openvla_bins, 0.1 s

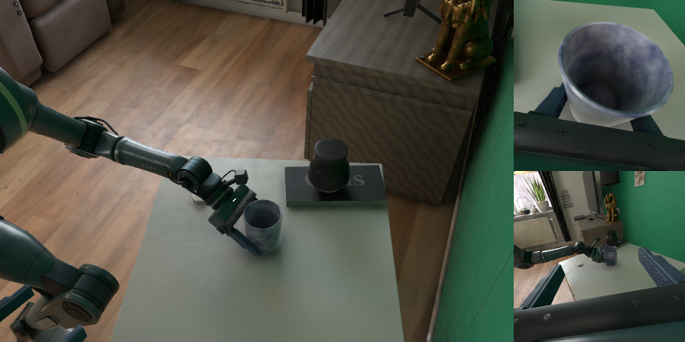R -286 198 676, 59 -53 61, 81 34 -49, 110. L 16 146 1101, 73 67 9, -49 62 -62, 77. Camera 1357, -3 -71 -71

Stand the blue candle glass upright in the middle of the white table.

128 128 128 128 128 128 255 128 128 128 128 128 128 155
